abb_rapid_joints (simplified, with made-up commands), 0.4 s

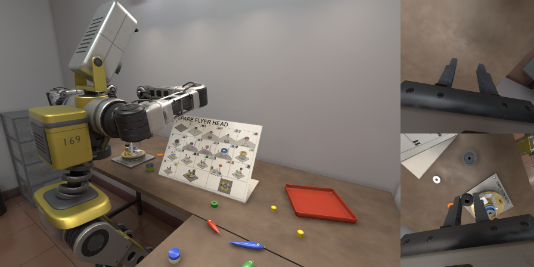R joints 101 2 -89 101 -80 89 -151, 316 75 161, 1 -1 -100, -95 32 -1, 23. L joints 107 85 -101 90 -89 96 -157, 380 514 147, 0 1 -100, -32 95 1, 40. Torso joints 362. Base. Camera -273 -723 453, 75 60 -28, 63 -78 1
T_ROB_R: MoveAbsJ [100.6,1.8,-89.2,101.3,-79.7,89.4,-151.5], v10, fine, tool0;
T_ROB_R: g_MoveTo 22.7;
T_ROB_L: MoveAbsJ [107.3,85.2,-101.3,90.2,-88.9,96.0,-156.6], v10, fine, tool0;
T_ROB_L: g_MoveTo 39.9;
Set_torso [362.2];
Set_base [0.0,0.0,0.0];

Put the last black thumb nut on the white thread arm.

T_ROB_R: MoveAbsJ [97.5,-11.1,-91.2,89.5,-83.0,87.5,-162.4], v200, fine, tool0;
T_ROB_R: g_MoveTo 0.4;
T_ROB_L: MoveAbsJ [107.3,85.2,-101.3,90.2,-88.8,96.0,-156.6], v10, fine, tool0;
